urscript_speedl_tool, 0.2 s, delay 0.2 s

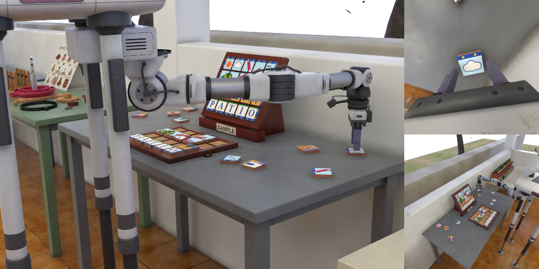R 498 477 1651, 0 100 1, 19 -1 98, 65. Base. Camera 512, -1 25 97, 100 3 0

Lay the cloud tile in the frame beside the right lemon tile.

speedl(in_tool([-0.001, -0.003, 0.021, 0.00, 0.00, 0.00]), a=5)
rq_move(104)
set_base([0.000, 0.000, 0.00])
